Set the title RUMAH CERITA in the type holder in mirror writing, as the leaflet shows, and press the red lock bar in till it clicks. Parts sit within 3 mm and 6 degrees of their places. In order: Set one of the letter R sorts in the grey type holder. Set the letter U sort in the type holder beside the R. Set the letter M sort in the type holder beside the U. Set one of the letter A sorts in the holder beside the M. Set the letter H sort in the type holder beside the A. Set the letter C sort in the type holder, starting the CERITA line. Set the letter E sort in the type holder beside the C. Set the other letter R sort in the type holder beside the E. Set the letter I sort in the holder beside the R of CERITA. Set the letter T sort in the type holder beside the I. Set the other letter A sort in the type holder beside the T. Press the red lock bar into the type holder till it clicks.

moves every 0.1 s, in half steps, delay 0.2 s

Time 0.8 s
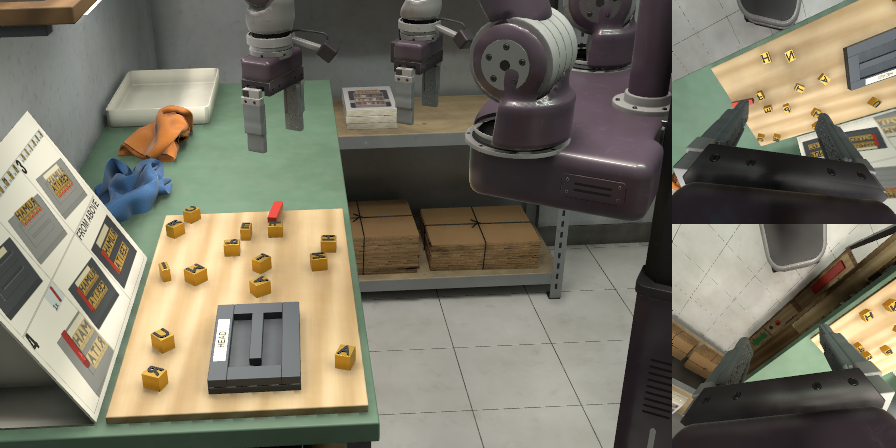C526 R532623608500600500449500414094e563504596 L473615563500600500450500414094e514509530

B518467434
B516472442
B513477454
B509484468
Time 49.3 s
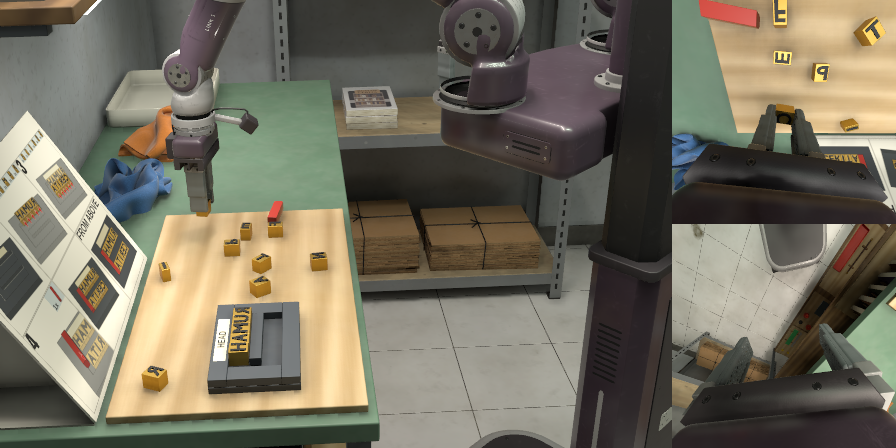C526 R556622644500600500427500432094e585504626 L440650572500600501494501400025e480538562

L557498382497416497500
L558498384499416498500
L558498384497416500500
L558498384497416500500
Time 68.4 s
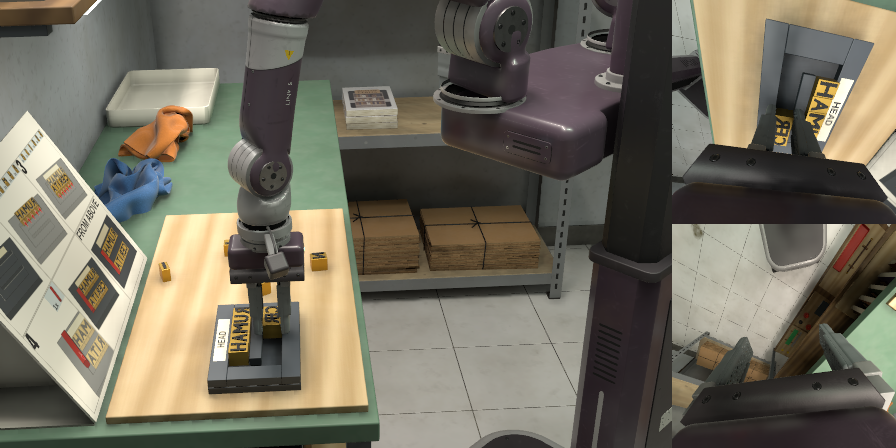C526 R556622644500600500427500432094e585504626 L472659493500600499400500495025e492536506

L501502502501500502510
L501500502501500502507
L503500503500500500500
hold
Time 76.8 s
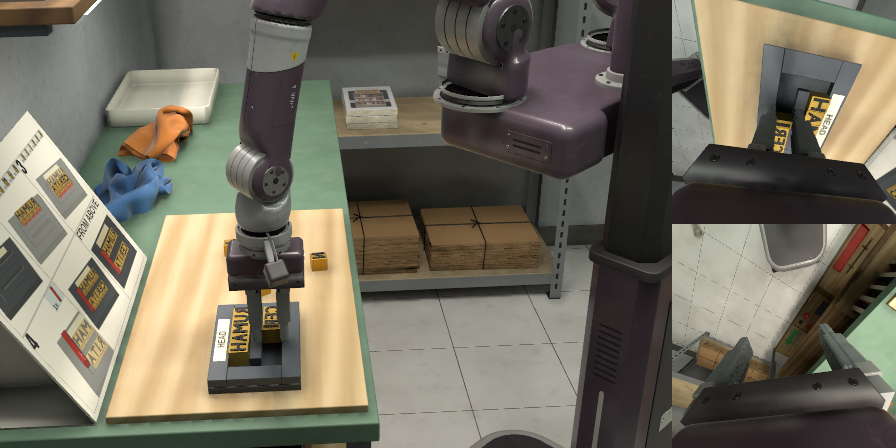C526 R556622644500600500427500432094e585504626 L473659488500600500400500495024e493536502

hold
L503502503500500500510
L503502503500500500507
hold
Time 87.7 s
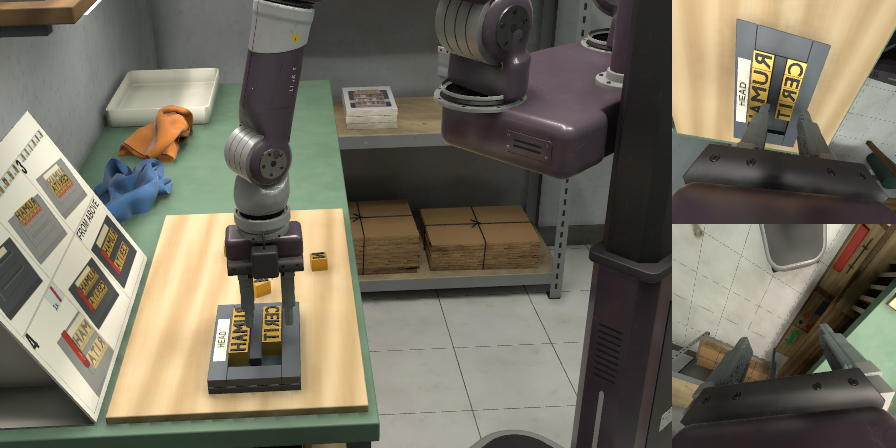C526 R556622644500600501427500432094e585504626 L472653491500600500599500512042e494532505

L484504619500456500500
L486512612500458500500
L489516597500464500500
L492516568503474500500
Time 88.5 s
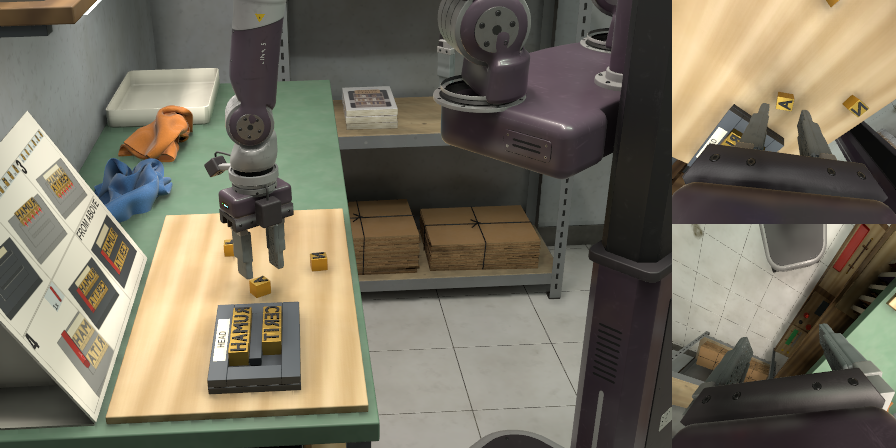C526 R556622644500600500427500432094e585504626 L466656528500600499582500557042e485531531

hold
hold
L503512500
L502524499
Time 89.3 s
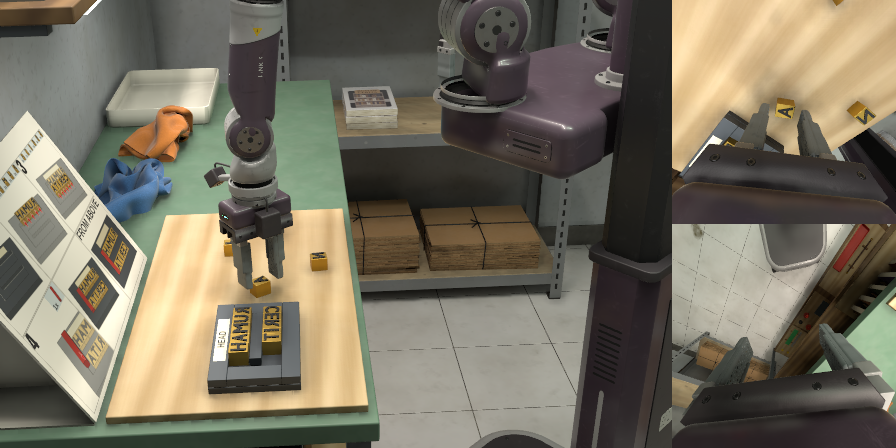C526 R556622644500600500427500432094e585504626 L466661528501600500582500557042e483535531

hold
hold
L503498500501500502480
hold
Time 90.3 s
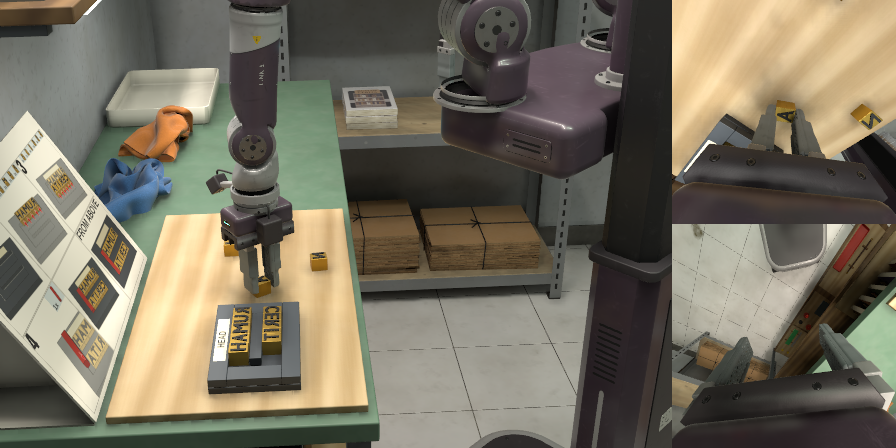C526 R556622644500600500427500432094e585504626 L466663528500600500582500557025e482538531

L504448486500504500500
L508452469499510498500
L511464440500520497500
L513476414502528499500
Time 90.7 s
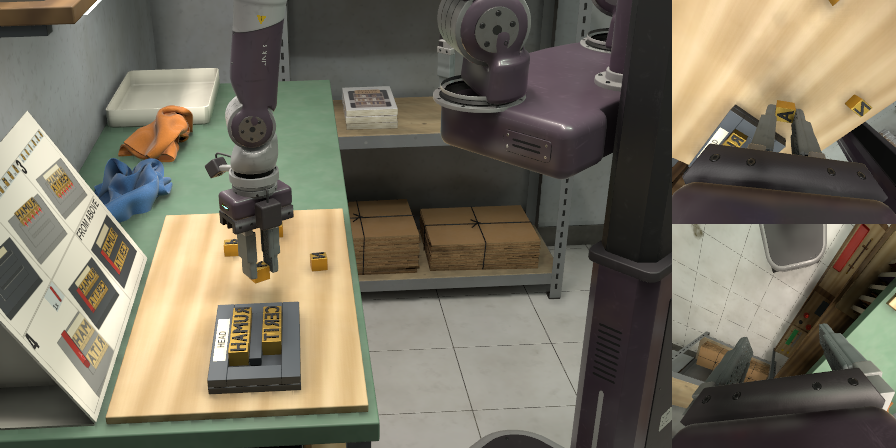C526 R556622644500600500427500432094e585504626 L466655526499600500583501555025e485531531

L516486399500532500500
L518494395498534501500
L518500395500536500500
L517502395499536498500
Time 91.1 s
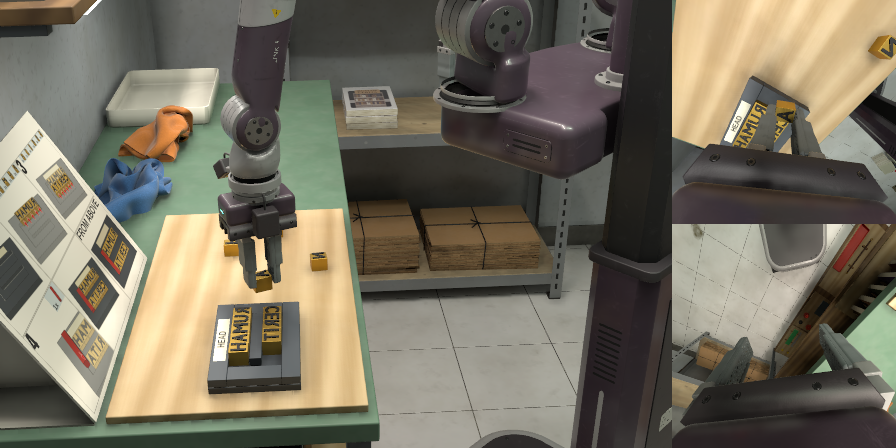C526 R556622644500600500427500432094e585504626 L469651508500600500593500537025e490527519

L515508405497532500500
L514510419497526500500
L511510443497518500500
L505506464498512501500
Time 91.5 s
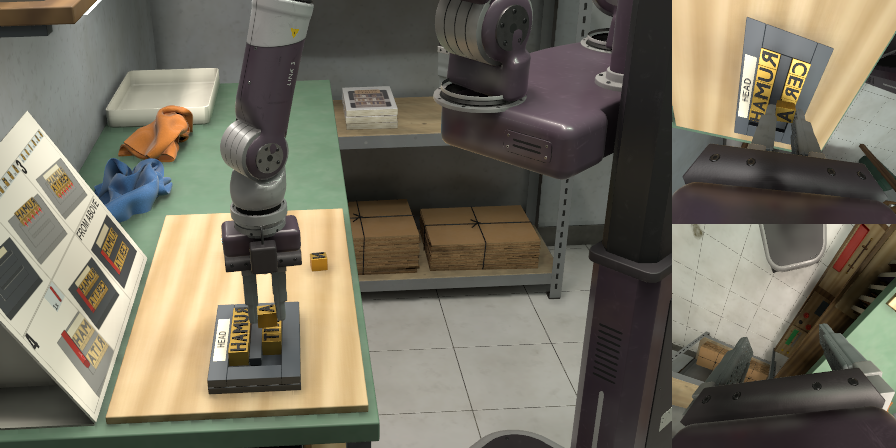C526 R556622644500600500427500432094e585504626 L472652487500600500599500513025e495530505

L504502483
hold
hold
hold
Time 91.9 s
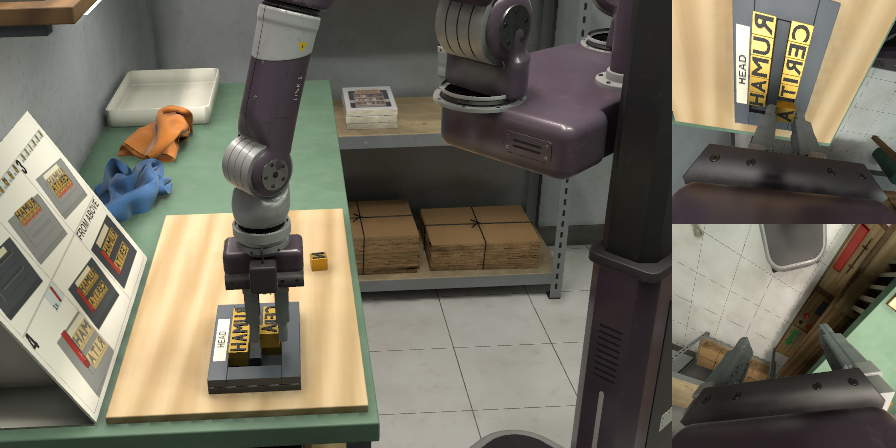C526 R556622644500600500427500432094e585504626 L473653480500600500600500506025e496533499

L501500502
L503504500500502500500
L503508500
L503510500
L503508500
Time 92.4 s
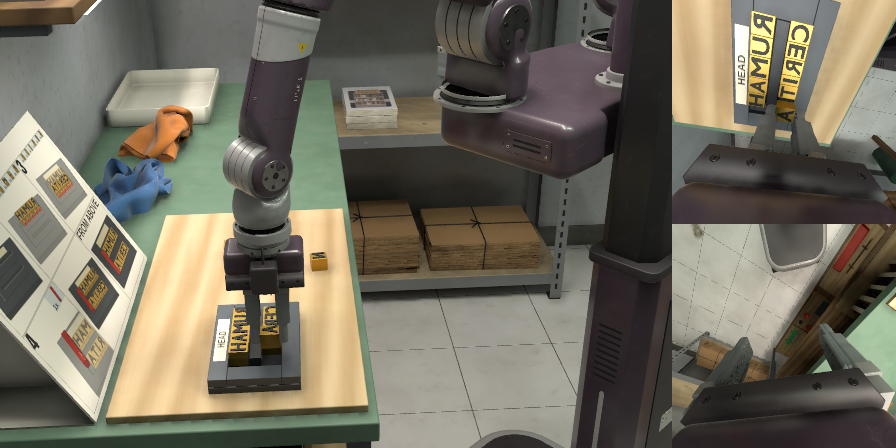C526 R556622644500600500427500432094e585504626 L473654480500600500600500505025e496534499

L503508500
L501508502
L501510502
L501508502
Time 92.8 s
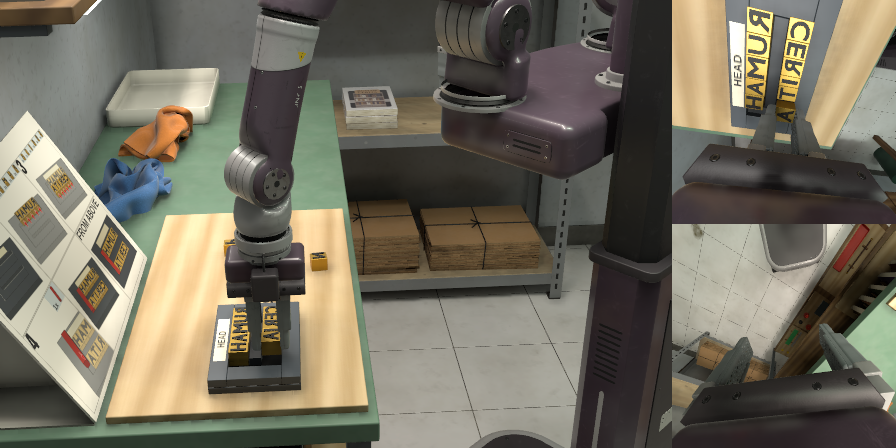C526 R556622644500600500427500432094e585504626 L473656480500600500600500505025e496536499

L503508503
L502506506
L502504506
L501502504
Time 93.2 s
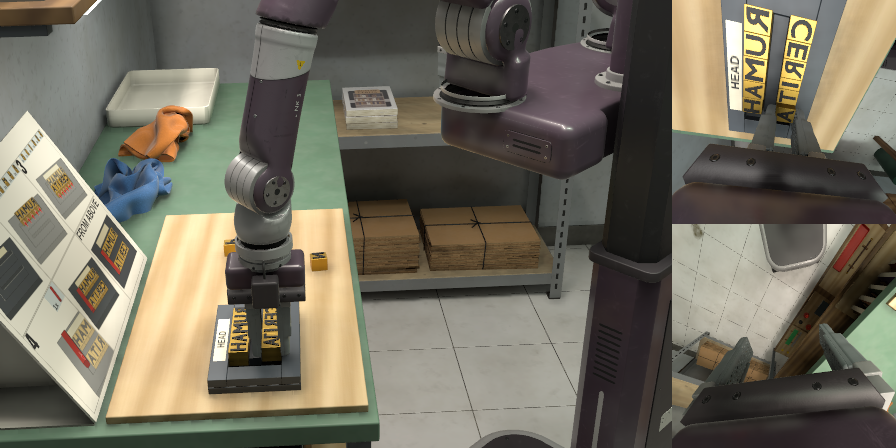C526 R556622644500600500427500432094e585504626 L473659480500600500600500505025e495538498

L503502503
L503504503500500500510
L503502503500500500506
hold
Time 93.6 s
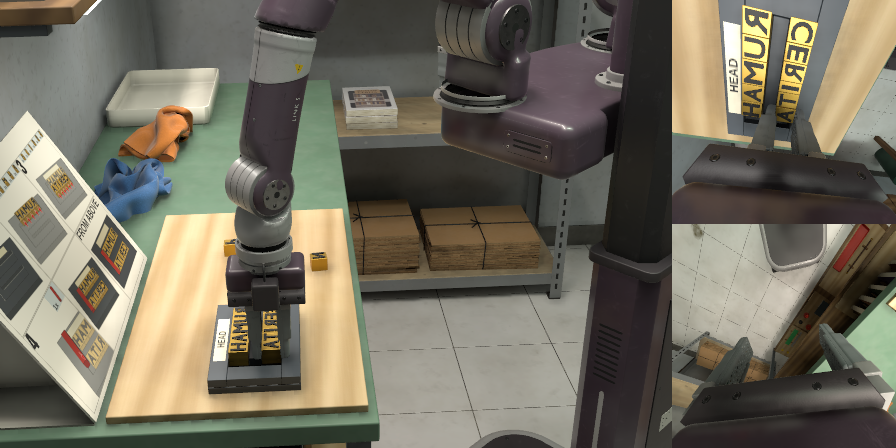C526 R556622644500600500427500432094e585504626 L473660480500600499600500505025e494539498

hold
hold
hold
hold
L503480500
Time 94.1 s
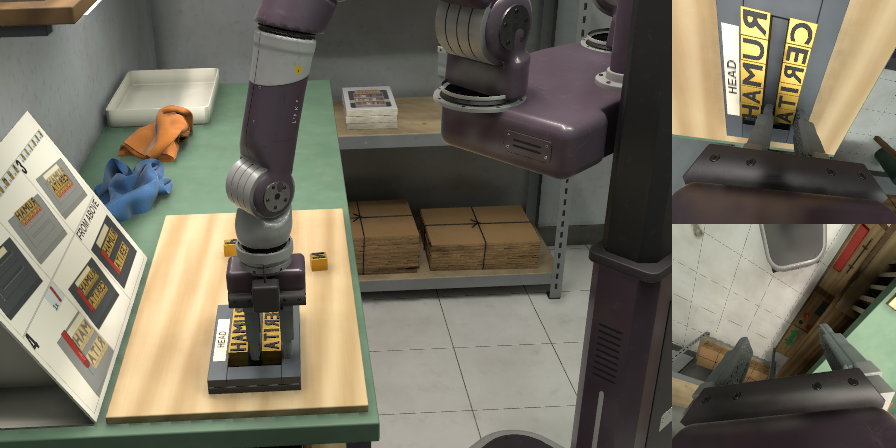C526 R556622644500600500427500432094e585504626 L473661481500600499600500505031e494539498

L503466503
L502462517502508499500
L499466538502516499540
L493474572500532500540
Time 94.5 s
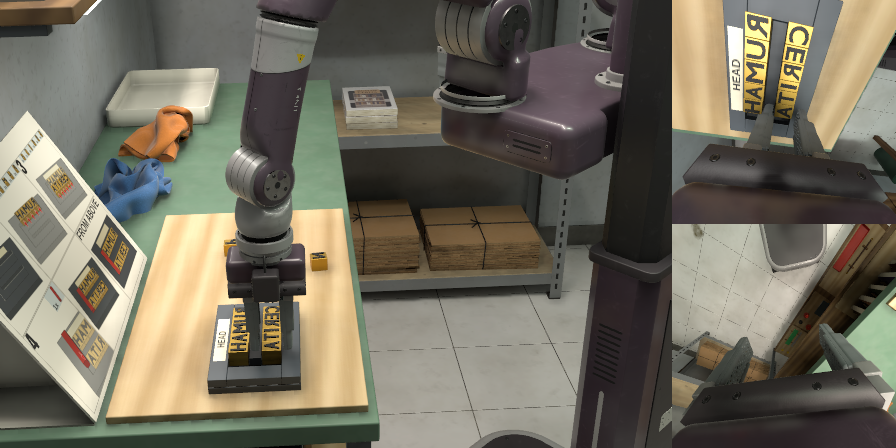C526 R556622644500600501427500432094e585504626 L473656481500600499600500504031e495536499

L492484604500546500540
L493490623500554500500
L494496627503556500500
L494498627503556500500
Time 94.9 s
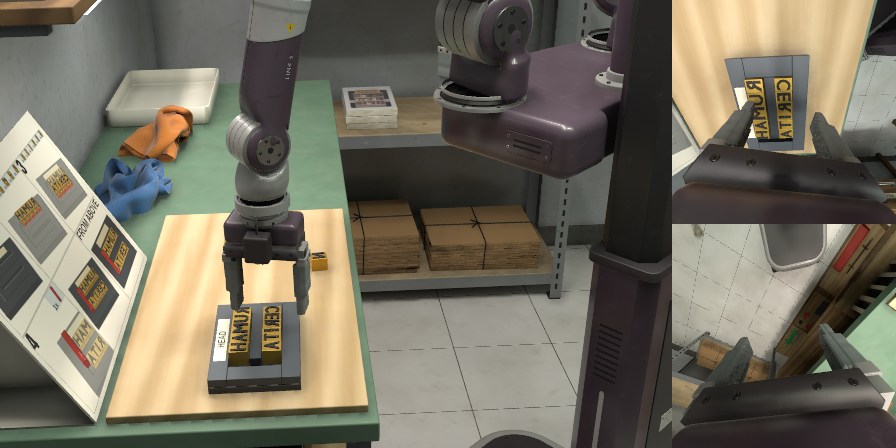C526 R556622644500600501427500432094e585504626 L472652498500600499597500478079e494529509

L494498627503556500500
L492498628503556500500
L492500628502556499500
L492500628502556499500
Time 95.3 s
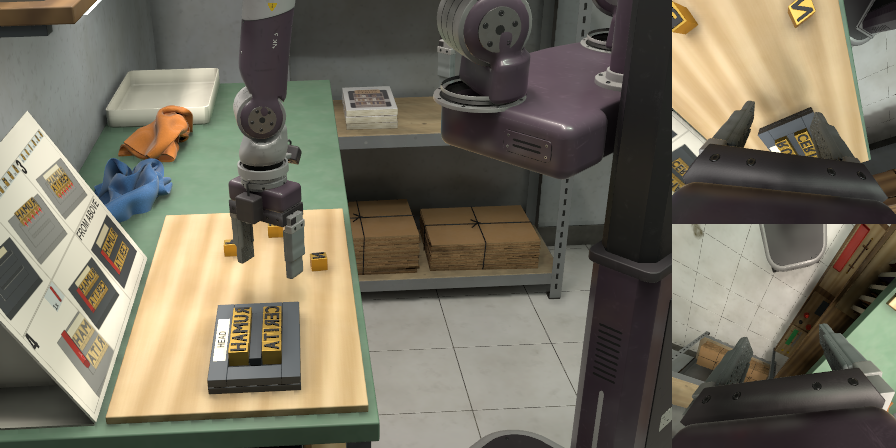C526 R556622644500600501427500432094e585504626 L470651526500600499580500440079e489527527

L492498628503556500500
L494498627503556500500
L494500627503558500500
L492502628503558500500
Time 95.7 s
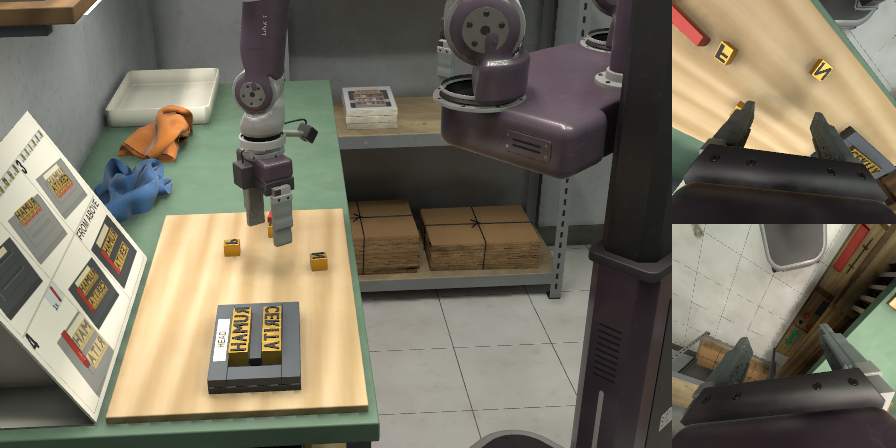C526 R556622644500600501427500432094e585504626 L468651553500600499549499413079e487527548

L492506628503556500500
L493512617504550499500
L494516600504542499500
L495516571503532500500
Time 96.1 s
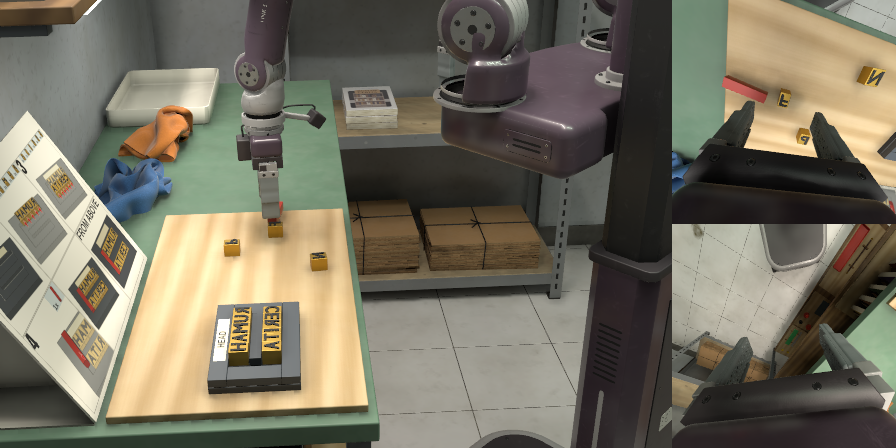C526 R556622644500600501427500432094e585504626 L466653580500600498509498400079e489530568

L498510544503520500500
L501504520
hold
hold
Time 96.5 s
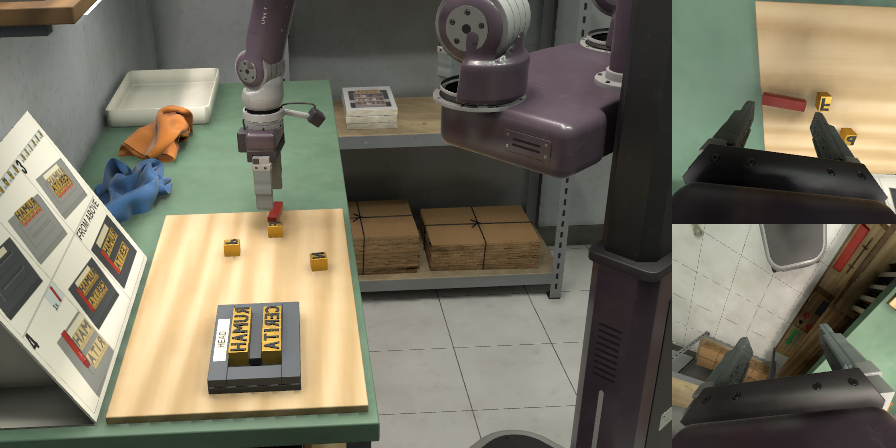C526 R556622644500600500427500432094e585504626 L465656594501600499489499401079e490535578

L500498500
L500500500
L502510499500502500500
L503522497
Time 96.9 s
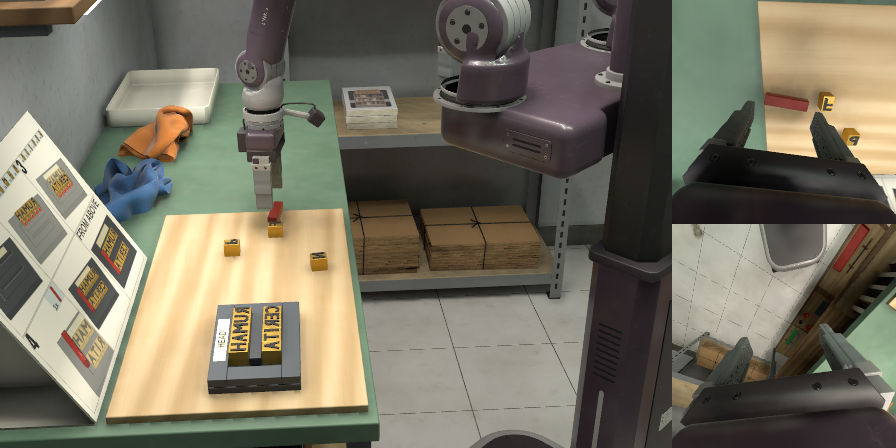C526 R556622644500600500427500432094e585504626 L465656594501600500489500401079e490535578

L502526499
L502524499500500500497
L503518500
L503510500
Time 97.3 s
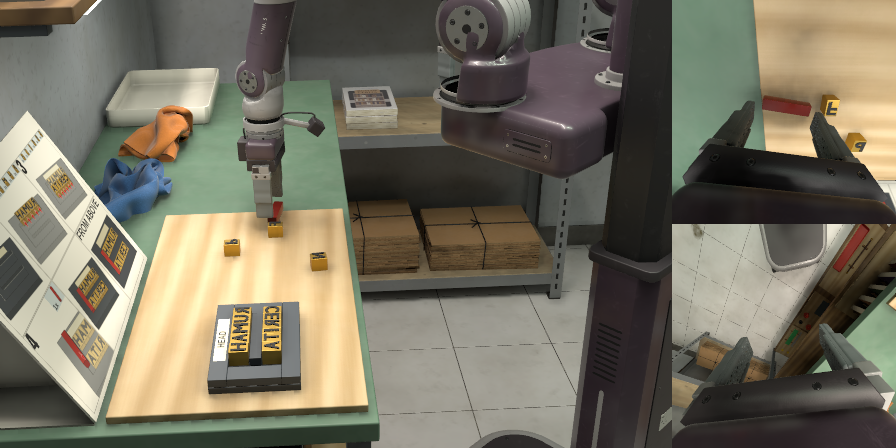C526 R556622644500600500427500432094e585504626 L465660594501600500488500401077e489539579

hold
hold
L502498499501500502477
L502498499
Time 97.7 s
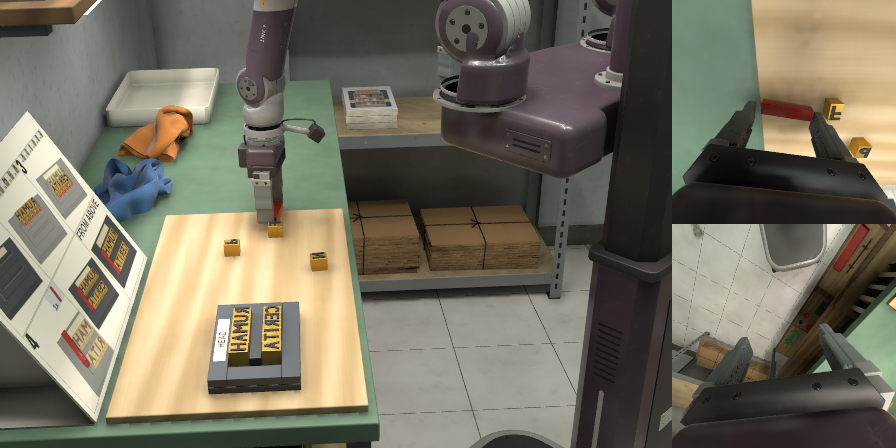C526 R556622644500600500427500432094e585504626 L465663594501600500488500401076e488541579

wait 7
L503498497
hold
hold
hold
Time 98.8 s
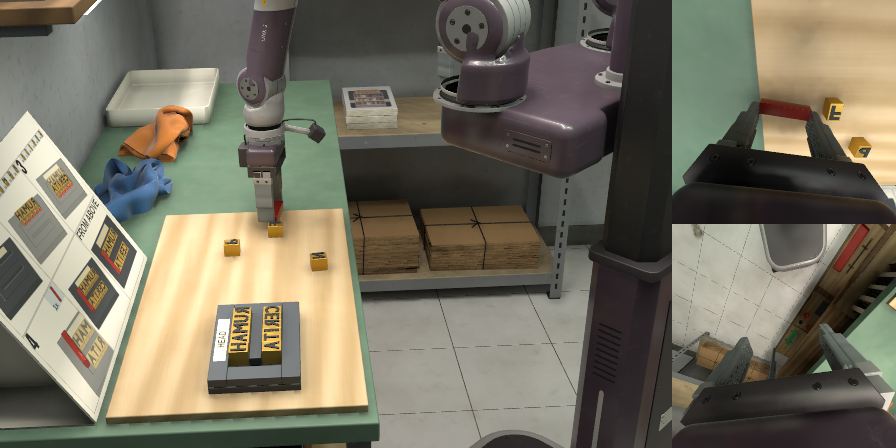C526 R556622644500600500427500432094e585504626 L465663594500600500488500401066e488541579

L502478499
L500458497500498500500
L503450485500494500500
L504454465500486500500
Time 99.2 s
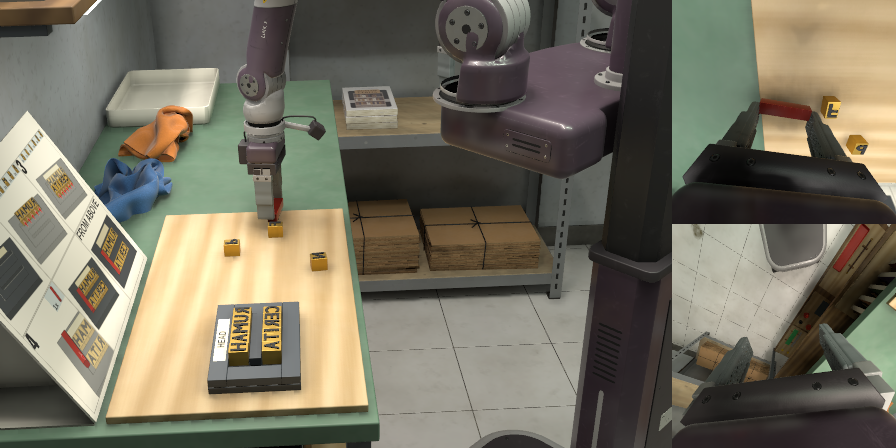C526 R556622644500600500427500432094e585504626 L465660593500600500488500401066e489540579

L504464431499472498500
L503476402497458500500
L504488385498452501500
L506496381497450500500
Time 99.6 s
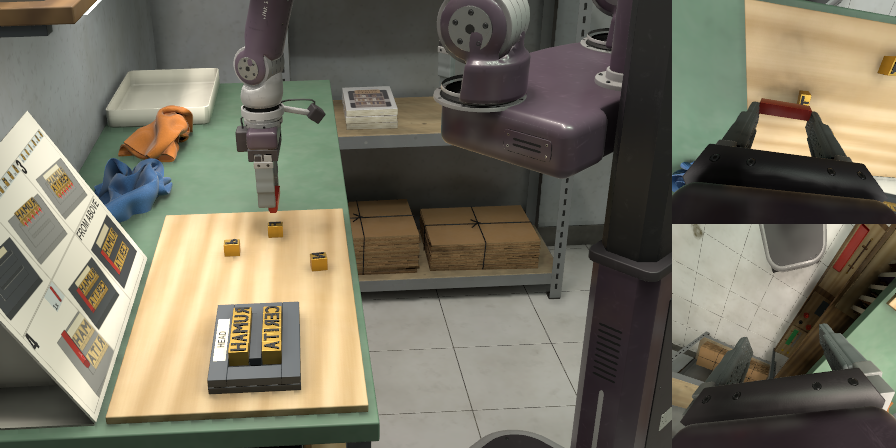C526 R556622644500600500427500432094e585504626 L465651583500600501504500400066e490531572

L506498378499450498500
L504498380497450500500
L506498378497448500500
L504498380498448501500
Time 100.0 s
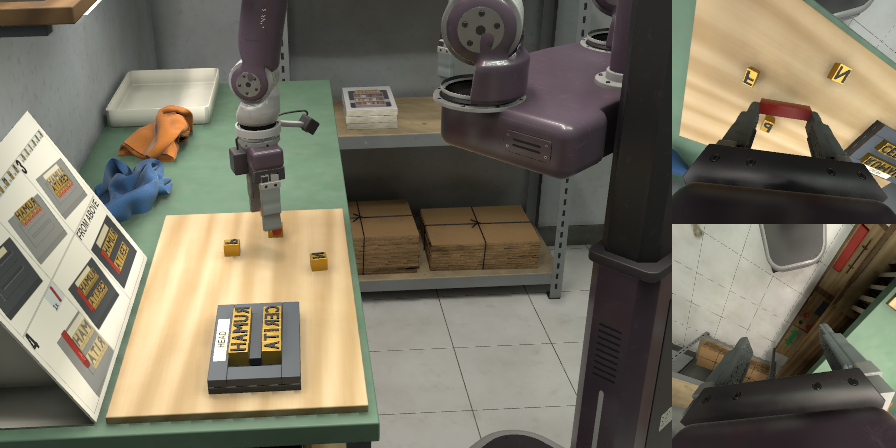C526 R556622644500600500427500432094e585504626 L466650557501600501539501408066e488527555

L506498381498450501500
L506498378497450500500
L506498378497448500500
L506498378497448500500
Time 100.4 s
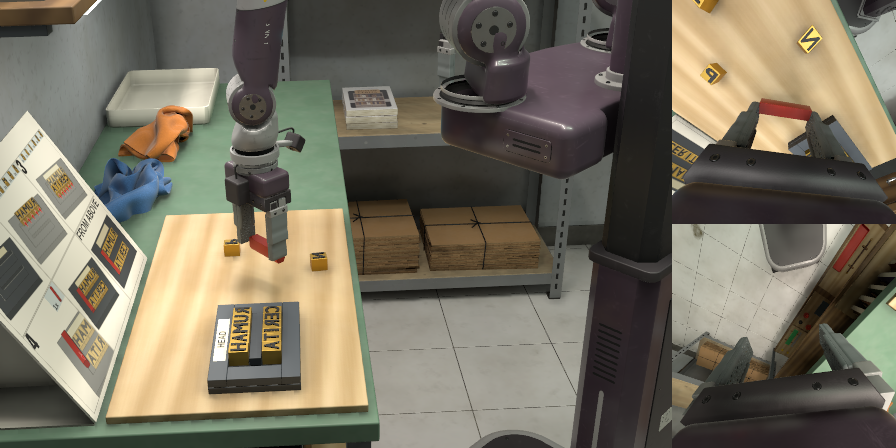C526 R556622644500600500427500432094e585504626 L466650532500600501570501429066e487527536

L504500380497450500500
L504500380497450500500
L504500380497450500500
L504502380497450500500
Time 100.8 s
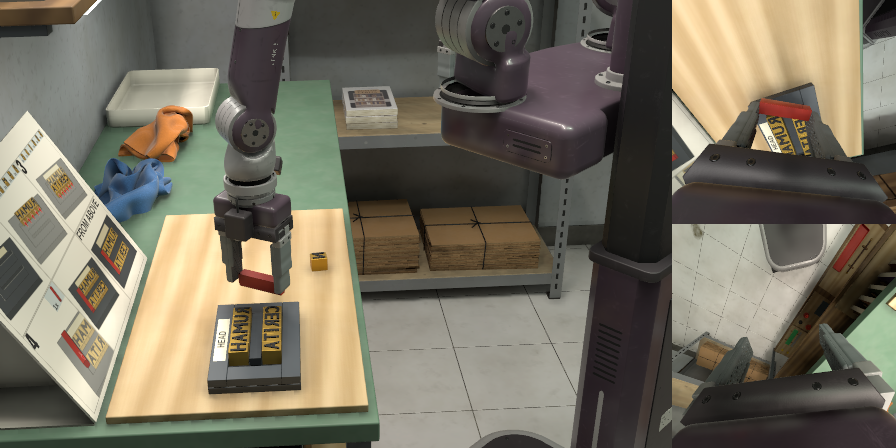C526 R556622644500600500427500432094e585504626 L467651506500600501592500460066e490528518

L504508391497454500500
L504510407497460500500
L502508432497472500500
L502506459497484500500
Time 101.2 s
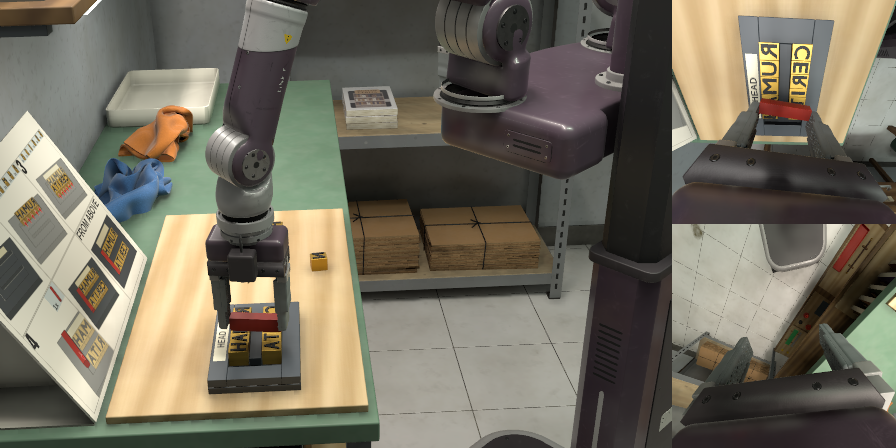C526 R556622644500600500427500432094e585504626 L468652482500600501600500494066e494533503

L501502480497492500500
hold
hold
hold
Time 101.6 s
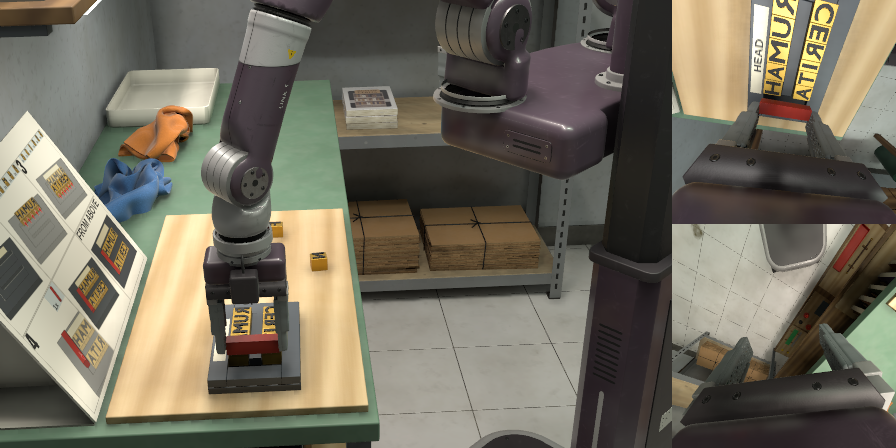C526 R556622644500600500427500432094e585504626 L468653474500600500600500505066e495536498

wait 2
L501502502
L501508502
L501510502
L503510500
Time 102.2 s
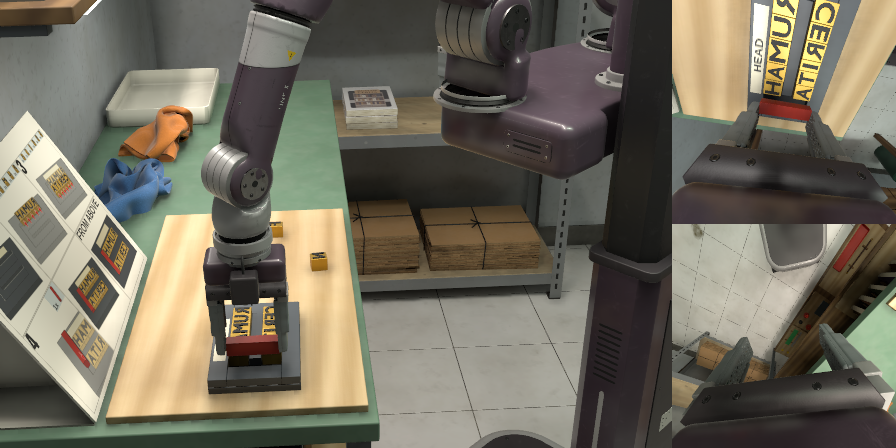C526 R556622644500600500427500432094e585504626 L468654474501600500600499505066e495536498

L503508500
L501508502
L501510502
L501510502
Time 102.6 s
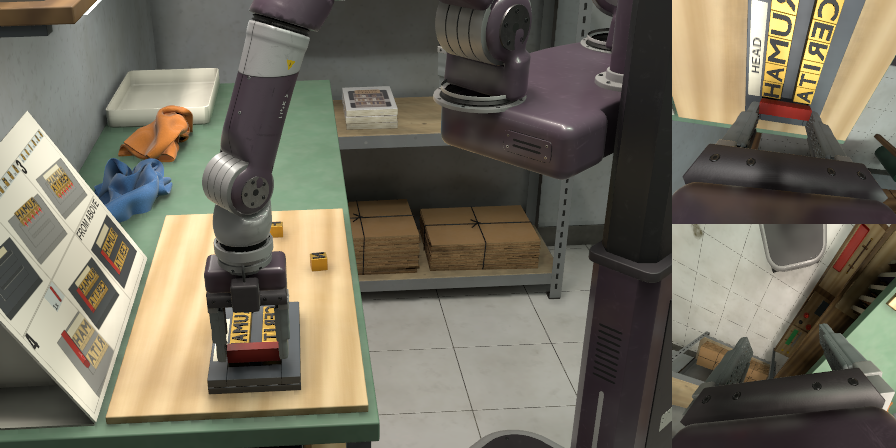C526 R556622644500600500427500432094e585504626 L468656474501600500600499505066e495539497

L503508500
L503508500
L503508500
hold
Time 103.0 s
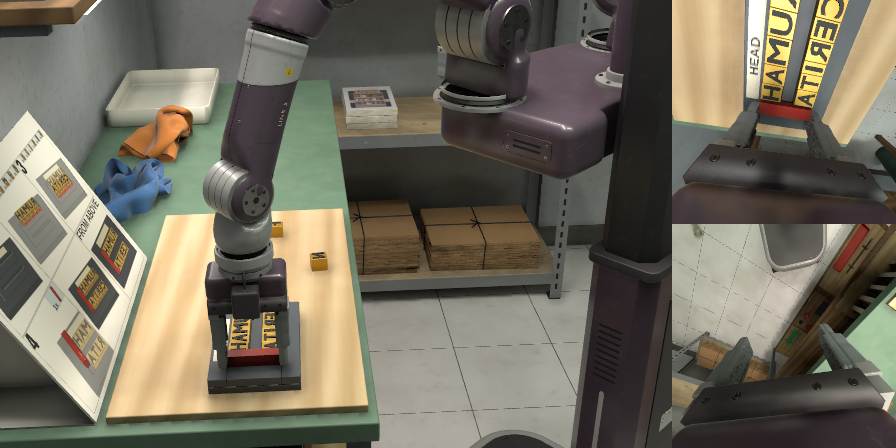C526 R556622644500600500427500432094e585504626 L468659474500600500600500505066e494541497

L500498500
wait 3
L501504502
L501508502
L503512500
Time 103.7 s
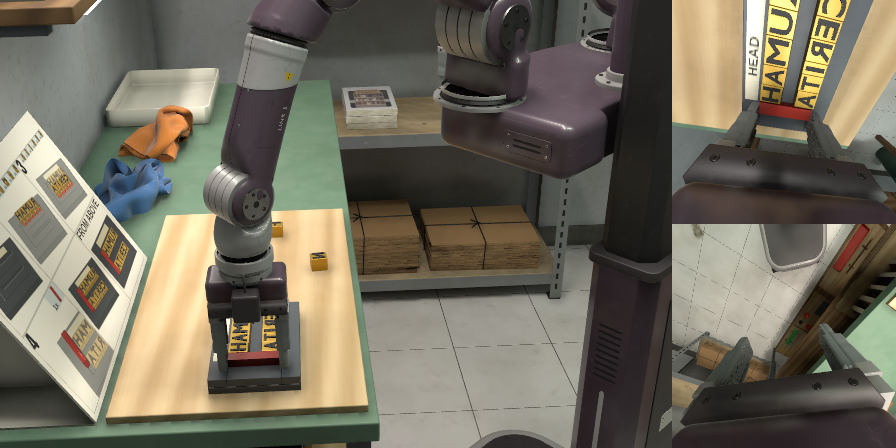C526 R556622644500600500427500432094e585504626 L468660474501600500600499505066e494542496

L503514500
hold
hold
hold
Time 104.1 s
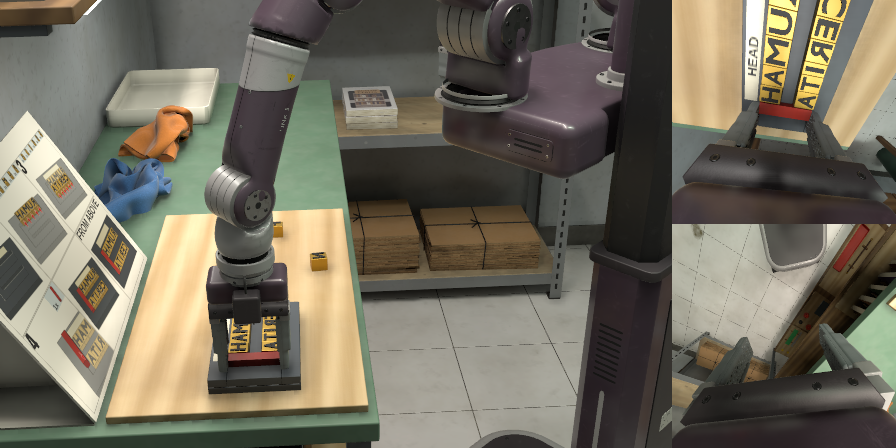C526 R556622644499600500427500432094e585504626 L468660474500600500600500505066e494542496

L500506500
L500500500
L500496500
L500494500
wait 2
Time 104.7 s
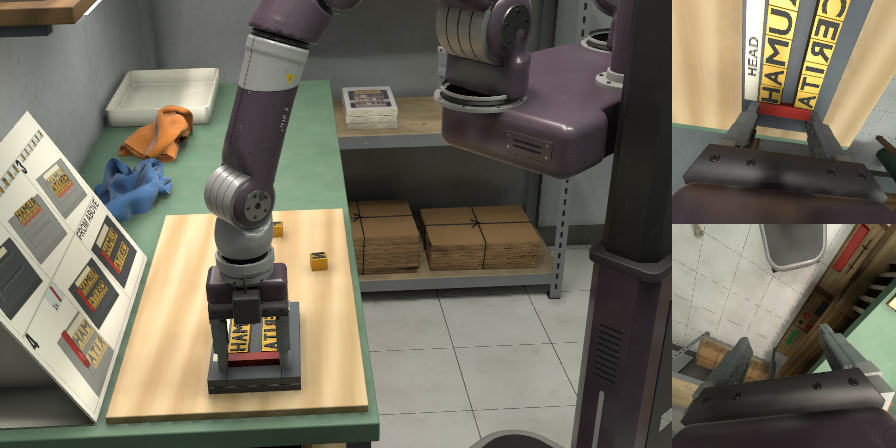C526 R556622644500600501427500432094e585504626 L468660474500600500600500505066e494542496

hold
hold
L500496500500500500511
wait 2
L503500500
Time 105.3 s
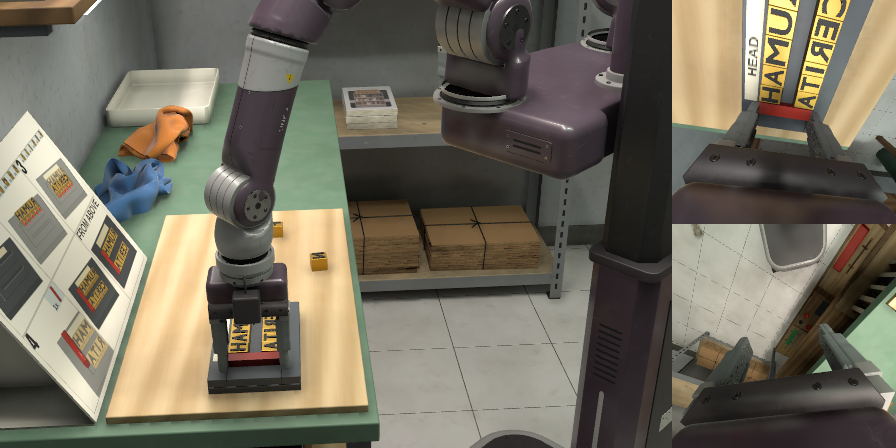C526 R556622644500600500427500432094e585504626 L468660474500600501600500505067e494542496

L503496500
L503480500
L503462503
L502458511
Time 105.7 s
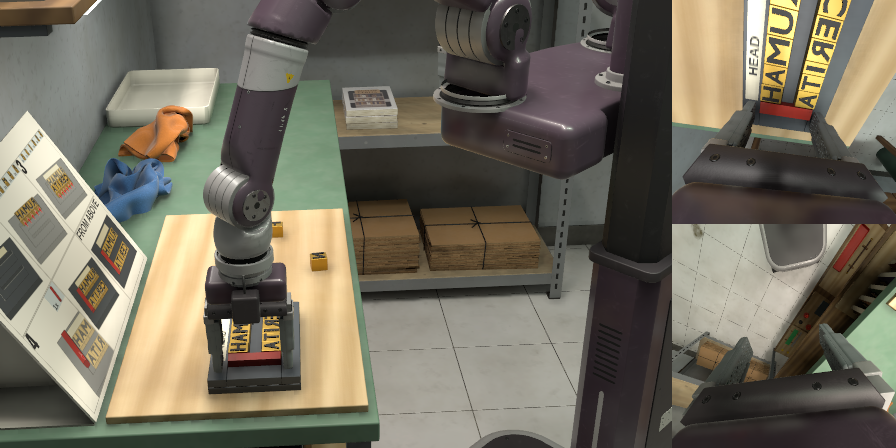C526 R556622644500600500427500432094e585504626 L468660474500600500600500505077e494542496

L501456520
L500434537
L498410552
L499404557
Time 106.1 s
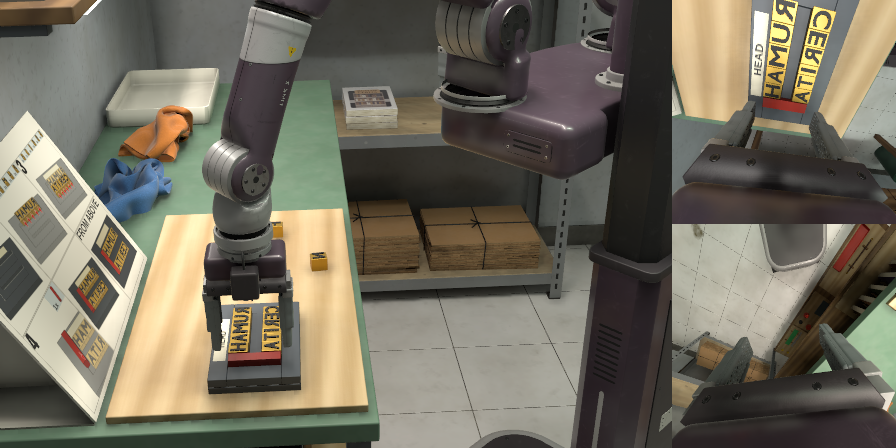C526 R556622644500600500427500432094e585504626 L468651476500600500600500505077e496534499

L500412552
L500436537
L500462521
L501484510
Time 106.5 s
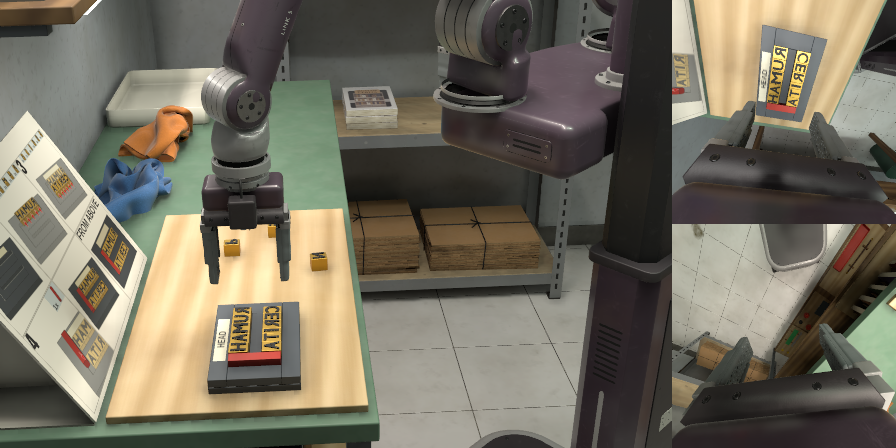C526 R556622644500600500427500432094e585504626 L467633487500600500600500505077e501518510

hold
hold
hold
L503496500
